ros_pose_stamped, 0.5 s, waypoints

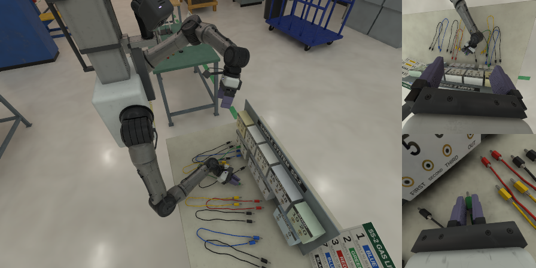R 441 -297 35, 69 -55 -47, -63 -78 0, 15. L 401 -165 524, -34 -21 -92, 17 94 -28, 94. Base. Camera 175 -768 1033, 13 66 -74, 96 -26 -6
right_pose: {position: {x: 0.4414, y: -0.2969, z: 0.0345}, orientation: {x: 0.809, y: -0.285, z: 0.485, w: 0.171}}
right_gripper: {position: 0.0147}
left_pose: {position: {x: 0.4010, y: -0.1650, z: 0.5240}, orientation: {x: -0.109, y: -0.973, z: 0.127, w: 0.161}}
left_gripper: {position: 0.0940}
base: {forward: 0.0000, left: 0.0000, turn_left: 0.000}

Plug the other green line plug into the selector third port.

right_pose: {position: {x: 0.4682, y: -0.3331, z: 0.0811}, orientation: {x: 0.856, y: -0.055, z: 0.513, w: 0.035}}
right_gripper: {position: 0.0000}
left_pose: {position: {x: 0.4010, y: -0.1654, z: 0.5240}, orientation: {x: -0.109, y: -0.973, z: 0.127, w: 0.161}}
base: {forward: -0.0001, left: 0.0000, turn_left: 0.000}
